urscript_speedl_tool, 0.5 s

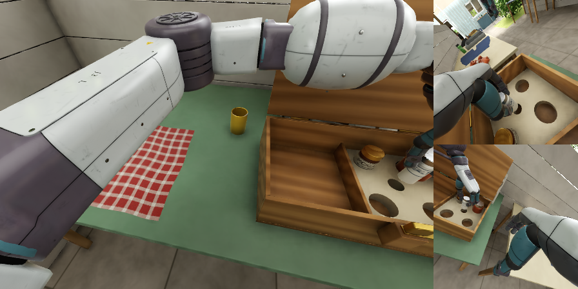R 641 164 -25, 0 100 0, 33 0 94, 100, tips 21 -2 154, 30 118 154, 6 118 154. L 474 316 240, 0 100 0, -92 0 38, 25, tips 22 -33 153, 30 -79 154, 6 -78 154. Base. Camera 444, 0 72 69, 100 0 0

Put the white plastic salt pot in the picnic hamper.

speedl(in_tool([0.000, 0.000, 0.000, 0.00, 0.00, 0.00]), a=5) # right
rq_move(40) # right
set_thumb([0.000, 0.000, 0.000]) # right
set_index([0.000, 0.000, 0.000]) # right
set_middle([0.000, 0.000, 0.000]) # right
speedl(in_tool([0.002, 0.001, 0.071, 0.00, 0.00, 0.00]), a=5) # left
rq_move(233) # left
set_thumb([0.000, 0.000, 0.000]) # left
set_index([0.000, 0.000, 0.000]) # left
set_middle([0.000, 0.000, 0.000]) # left
set_base([0.000, 0.000, 0.000])
